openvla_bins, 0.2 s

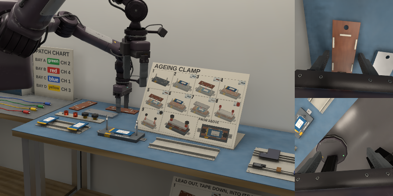R -40 -60 1165, -4 96 27, 45 25 -86, 110. L -121 49 1817, -4 96 26, -40 23 -89, 70. Base. Camera 549, 4 -96 -27

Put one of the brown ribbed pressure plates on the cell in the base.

128 128 128 128 128 128 255 128 128 128 128 128 128 112 128 128 128
